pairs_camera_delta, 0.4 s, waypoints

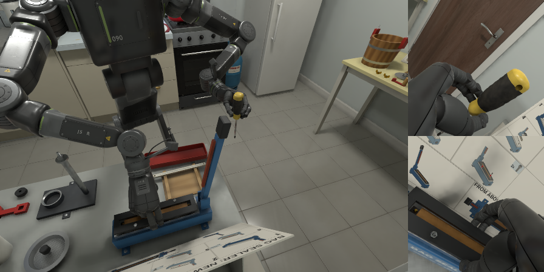R -142 225 601, 1 74 67, 29 64 -71, 52, tips 15 12 124, 24 80 125, 6 80 125, -10 42 56, -22 42 51. L 114 -78 709, -4 81 -58, -100 -2 4, 20, tips 15 -29 124, 24 -63 125, 6 -65 125, -10 -43 56, -22 -42 51. Base. Camera 659, -1 -74 -68

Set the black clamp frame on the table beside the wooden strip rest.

R: position x=-9 y=-43 z=+7 grip=-15 thumb thumb_x=+1 thumb_y=+25 thumb_z=-4 index index_x=-1 index_y=-12 index_z=-2 middle middle_x=+0 middle_y=-13 middle_z=-3 ring ring_x=+0 ring_y=-1 ring_z=+1 little little_x=+1 little_y=-1 little_z=+0 | L: position x=+0 y=+0 z=+0 grip=-14 thumb thumb_x=+1 thumb_y=-17 thumb_z=-5 index index_x=-1 index_y=+7 index_z=-2 middle middle_x=+0 middle_y=+8 middle_z=-3 ring ring_x=+0 ring_y=+0 ring_z=+0 little little_x=+1 little_y=+0 little_z=+0 | base forward=+0 left=+0 turn_left=+0.0
